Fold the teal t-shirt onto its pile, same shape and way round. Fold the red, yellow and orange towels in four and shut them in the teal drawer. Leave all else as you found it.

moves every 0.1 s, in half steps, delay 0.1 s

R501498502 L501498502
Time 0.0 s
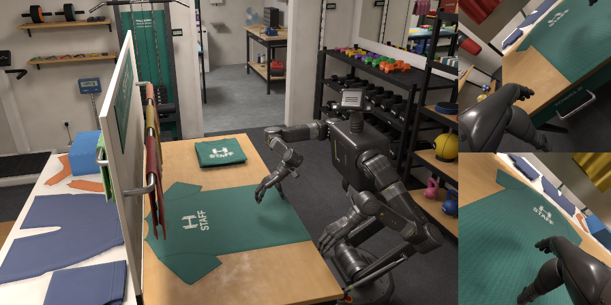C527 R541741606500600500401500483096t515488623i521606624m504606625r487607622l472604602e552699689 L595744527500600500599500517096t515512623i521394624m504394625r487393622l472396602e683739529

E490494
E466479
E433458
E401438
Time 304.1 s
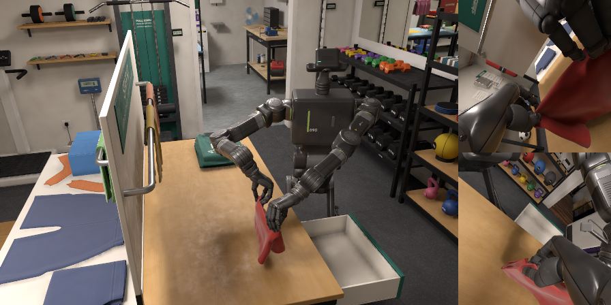C527 R527713564488599488598513515000t525532625i521550625m503544624r487547622l472549609e487677634 L536713519479589461594530518001t515460624i522440625m501448627r487452621l472450609e619668599

hold
hold
hold
hold
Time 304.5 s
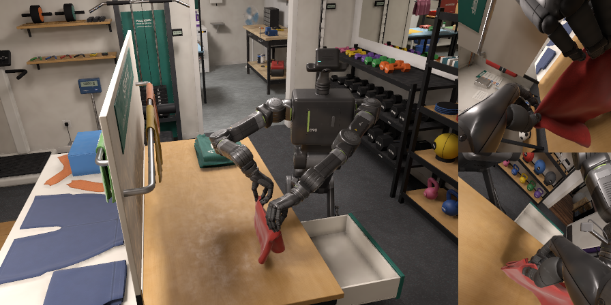C527 R527713564488599488598513515000t525532625i521550625m503544624r487547622l472549609e487677634 L536713519479589461594530518001t515460624i522440625m501448627r487452621l472450609e619668599

hold
hold
hold
hold
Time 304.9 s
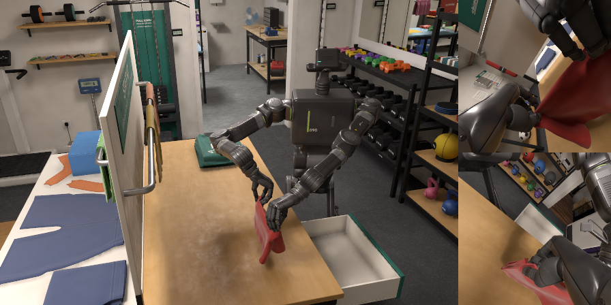C527 R527713564488599488598513515000t525532625i521550625m503544624r487547622l472549609e487677634 L536713519479589461594530518001t515460624i522440625m501448627r487452621l472450609e619668599

hold
hold
hold
hold
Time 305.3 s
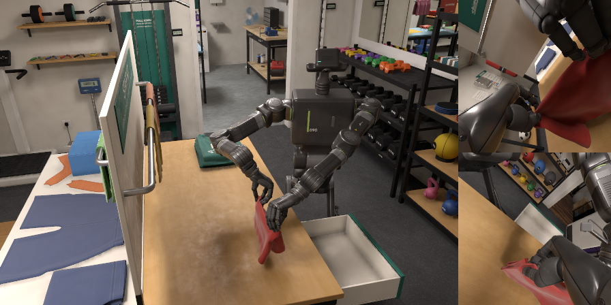C527 R527713564488599488598513515000t525532625i521550625m503544624r487547622l472549609e487677634 L536713519479589461594530518001t515460624i522440625m501448627r487452621l472450609e619668599

hold
hold
hold
hold
hold
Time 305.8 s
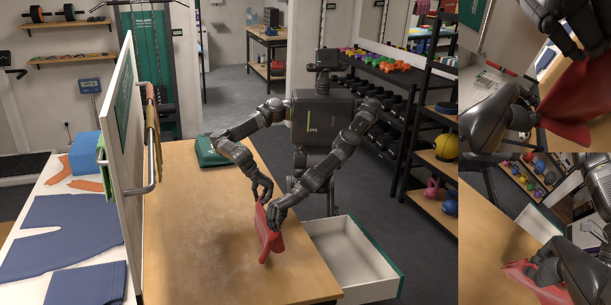C527 R527713564488599488598513515000t525532625i521550625m503544624r487547622l472549609e487677634 L536713519479589461594530518001t515460624i522440625m501448627r487452621l472450609e619668599

hold
hold
R506504503 L510504503498502500500
R509512505 L512512503498504500500
R513518505 L516516502498506500500
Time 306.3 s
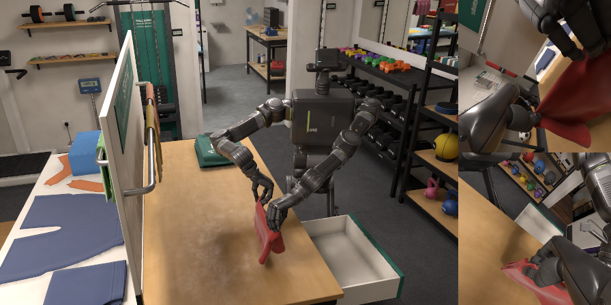C527 R527714564488599488598513515000t525532625i521550625m503544624r487547622l472549609e487677634 L536714519478589460594530516001t515460624i522440625m501448627r487452621l472450609e620669598

R513520505 L517516504498508498500
R515524506 L519520504498510498500
R515524506 L519520506498510498500
R517524506 L521522506498510498500
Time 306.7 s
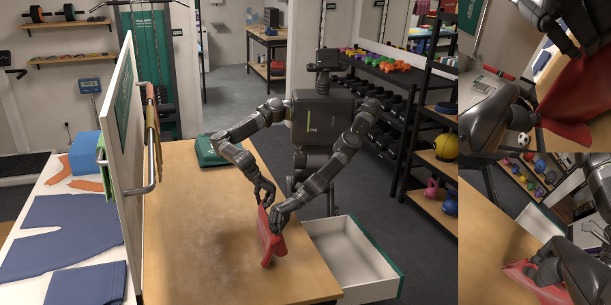C527 R529719565488599488598514515000t525532625i521550625m503544624r487547622l472549609e487679634 L538719519477589461595529510001t515460624i522440625m501448627r487452621l472450609e620671598

R519526506 L523524506498510498500
R521528508 L525526507498510498500
R521528508 L527526507496512498500
R523528508 L529526507496514496500
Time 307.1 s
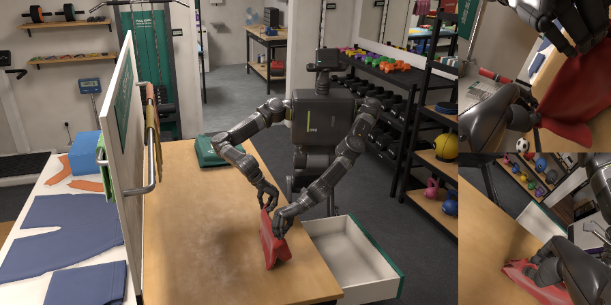C527 R533725566488599488598514515000t525532625i521550625m503544624r487547622l472549609e488682635 L541724520475589461596528502001t516460624i522440625m501448627r487452621l472450609e623674597

R525526507 L529524507498512496500t504467483
R527528509 L529524507498508498500
R529530509 L533528506498506498500e545522485
R533530508 L537528508e550516480
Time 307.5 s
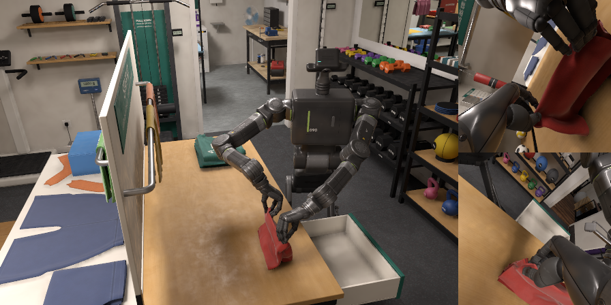C527 R538731567488599488598514515000t525532625i521550625m503544624r487547622l472549609e489685635 L546730521474588461596526495000t516459624i522439626m501448627r487452621l472450609e628679596

R535528510 L539528508e550516482
R535528510 L539530510502500498500
R538530512 L540532512
R538528512 L541528512
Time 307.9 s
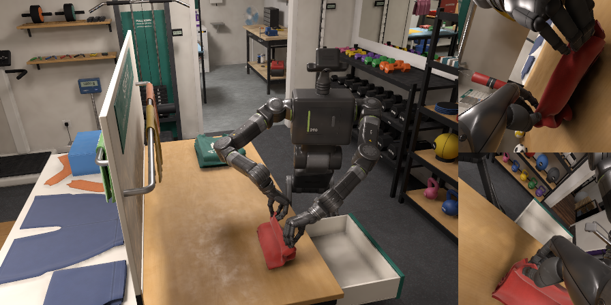C527 R544737568488599488598514515000t525532625i521550625m503544624r487547622l472549609e491688634 L553737522475589461597525494000t516459624i522439626m501448627r487452621l472450609e639682592

R540524512 L543524509500500498500
R541520512 L543522509
R541520512 L543520511502500498500
R540518512 L543518511502500496500
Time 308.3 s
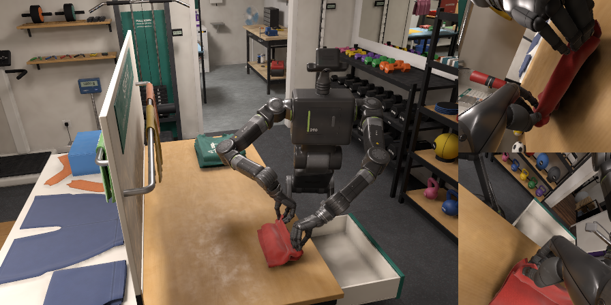C527 R552742570488599488598514515000t525532625i521550625m503544624r487547622l472549609e493691633 L561742524476589461597524494000t516459624i522439626m501448627r487452621l472450609e649686591

R540514512 L543516509502500496500
R540512512 L543514509502500496500
R541514512 L543512509502500496500
R541512512e513506489 L541512510502500496500
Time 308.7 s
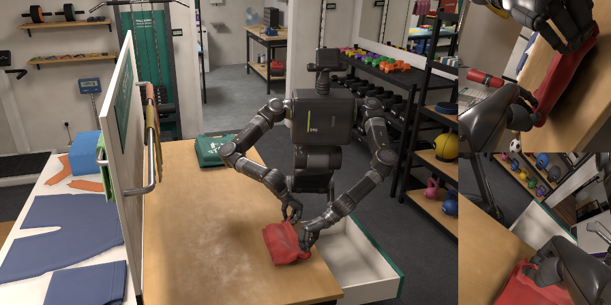C527 R560745572488599488598514515000t525532625i521550625m503544624r487547622l472549609e496694632 L569745526478590462598521494000t516459624i522439626m501448627r487452621l472450609e658688590

R540512512 L541512510502500496500
R537510510 L541510510502500496500
R538508512 L541508510502500496500
R537506510 L539508510502500496500
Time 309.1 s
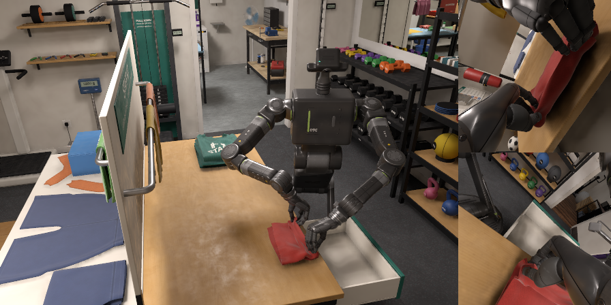C527 R567748573488599488598514515000t525532625i521550625m503544624r487547622l472549609e499696630 L576748528481591463598518494000t517459624i522439626m501448627r487452621l472450609e666688590

R537506510 L537506508502500496500
R533506510 L535506508502500496500
R531504511 L533504508502500496500
R531504511 L533502508
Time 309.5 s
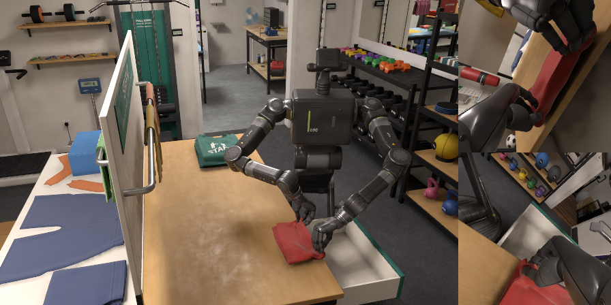C527 R574749575488599488598514515000t525532625i521550625m503544624r487547622l472549609e502698628 L583749529483592463599516494000t517459624i522439626m501449627r487452621l472450609e672688591

R529504511 L531500507500500496500
R527502509 L529502507
R523500508 L525500505
R515500506 L517500504502500498500
